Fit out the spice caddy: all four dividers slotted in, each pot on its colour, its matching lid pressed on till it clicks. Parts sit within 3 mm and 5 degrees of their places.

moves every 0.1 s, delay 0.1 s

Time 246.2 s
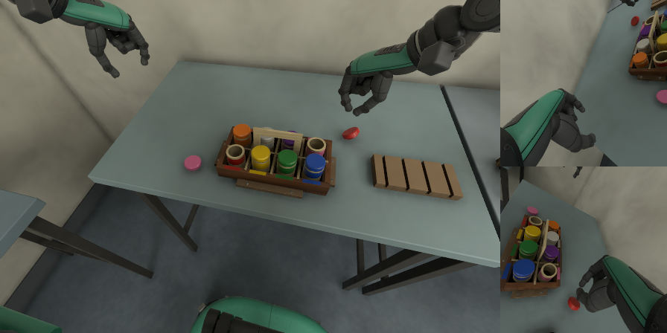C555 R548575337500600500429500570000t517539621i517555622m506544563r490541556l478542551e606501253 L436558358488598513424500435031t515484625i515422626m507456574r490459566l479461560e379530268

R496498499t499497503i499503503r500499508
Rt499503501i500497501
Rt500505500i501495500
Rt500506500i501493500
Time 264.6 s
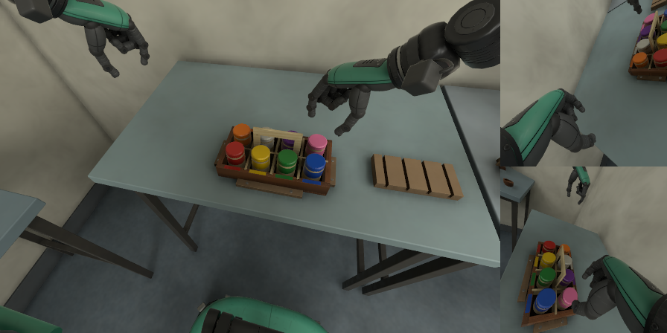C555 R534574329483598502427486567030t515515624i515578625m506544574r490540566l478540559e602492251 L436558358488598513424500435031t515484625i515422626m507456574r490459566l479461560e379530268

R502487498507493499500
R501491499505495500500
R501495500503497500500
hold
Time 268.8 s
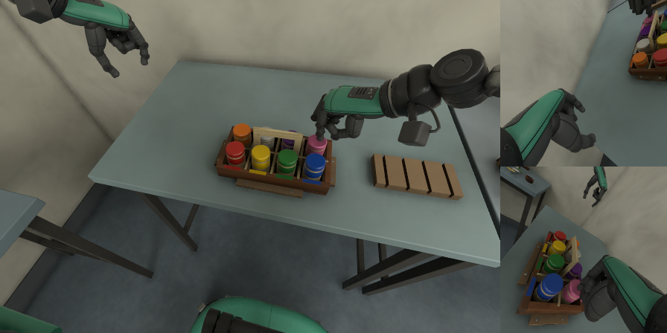C555 R534585329482598512419479554000t521544580i517548624m506543575r490541566l478539560e607503253 L436558358488598513424500435031t515484625i515422626m507456574r490459566l479461560e379530268

R477492506499492499500
R476495506500492499500
R480502505500493500500
R486508504500494500500
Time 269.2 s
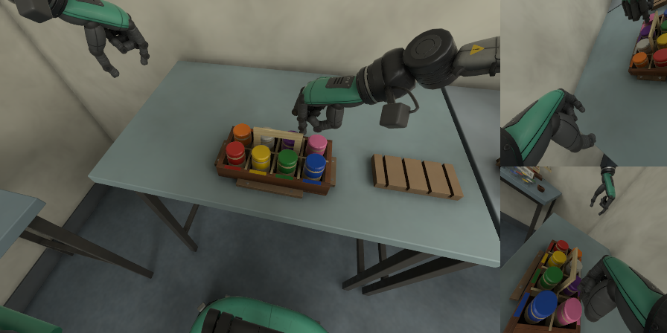C555 R524583331482598508412480544000t521544580i517548624m506543575r490541566l478539560e602504259 L436558358488598513424500435031t515484625i515422626m507456574r490459566l479461560e380530268

R493511502
R498510501
R500509499
R501511499
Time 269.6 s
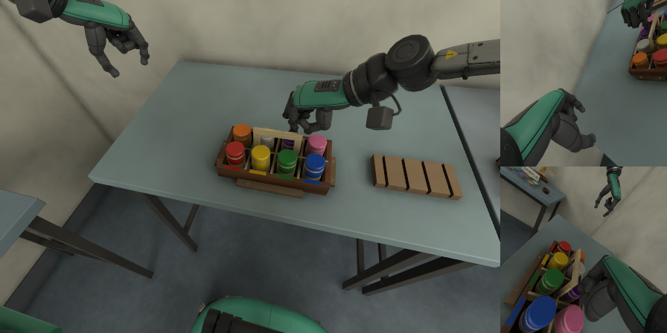C555 R521586333482598508411480540000t521544580i517546624m506543575r490541566l478539560e600507263 L436558358488598514424500435031t515484625i515422626m507456574r490459566l479461560e380530269

R501511499
hold
R501511499
Ri499503501
R501510499
R501504499i499504501
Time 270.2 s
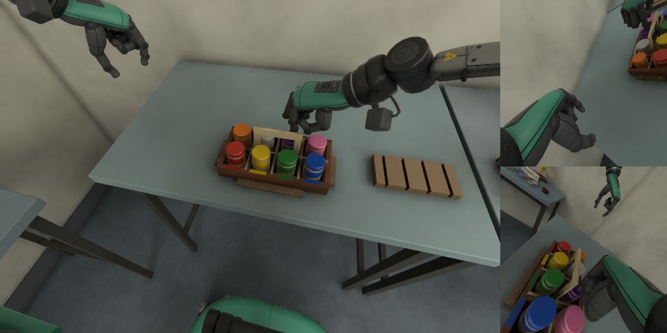C555 R521586333481598509411479541000t521544580i518545624m506543575r490541566l478539560e600508263 L436558358488598513424500435031t515484625i515422626m507456574r490459566l479461560e380530269

R500498499499499499500
R490494502499496500500
R480491505500493500500i499505502
R475492506501491500500i500499500
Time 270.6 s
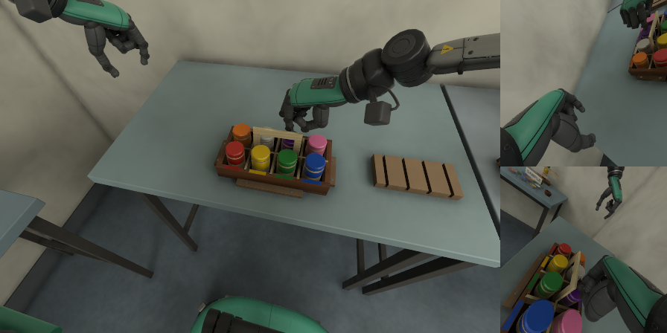C555 R518584333481598506409480537000t521544580i517549625m506543575r490541566l478539560e599507263 L436558358488598513424500435031t515484625i515422626m507456574r490459566l479461560e379530268

R475495506501491500500
R480502506500493500500
R486509505500494500500
R492511502500496501500
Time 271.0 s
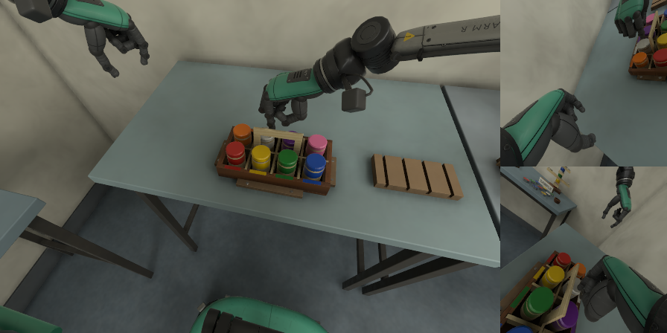C555 R509584335481598505405481525000t521544580i517548625m506543575r490541566l478539560e592510270 L436558358488598513424500435031t515484625i515422626m507456574r490459566l479461560e380530268

R498509500
R501509499
R501511499
R501511500
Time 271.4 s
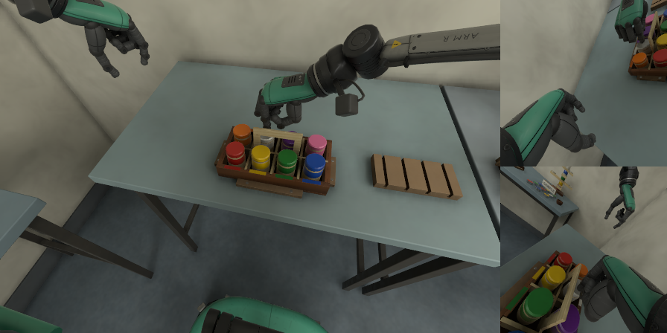C555 R507586336480598505405479523000t521544580i517547624m506543575r490541566l478539560e590513272 L436558358488598514424500435031t515484625i515422626m507456574r490459566l479461560e379530269

hold
R501511499
hold
R501510499i500502501
R502504499
R500498499
